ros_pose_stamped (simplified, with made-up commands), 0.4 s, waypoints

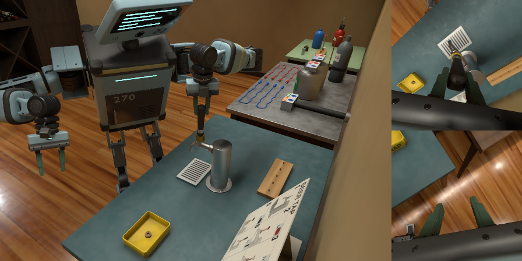R 422 -356 953, 40 -11 -91, 20 -96 21, 50. L 440 171 1073, 0 0 -100, 28 96 0, 30. Base. Camera 1204 -208 1533, -76 36 -54, 41 91 2
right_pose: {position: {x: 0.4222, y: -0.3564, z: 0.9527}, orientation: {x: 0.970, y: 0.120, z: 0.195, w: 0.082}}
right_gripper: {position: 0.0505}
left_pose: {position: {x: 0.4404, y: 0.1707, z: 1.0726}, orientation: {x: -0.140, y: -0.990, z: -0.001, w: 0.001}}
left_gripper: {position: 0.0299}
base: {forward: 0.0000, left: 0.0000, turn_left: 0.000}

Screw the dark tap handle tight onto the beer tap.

right_pose: {position: {x: 0.4222, y: -0.3567, z: 0.9523}, orientation: {x: 0.970, y: 0.120, z: 0.195, w: 0.082}}
left_pose: {position: {x: 0.4404, y: 0.1707, z: 1.0726}, orientation: {x: -0.413, y: -0.911, z: 0.002, w: 0.000}}
left_gripper: {position: 0.0447}
base: {forward: 0.0000, left: 0.0001, turn_left: 0.000}
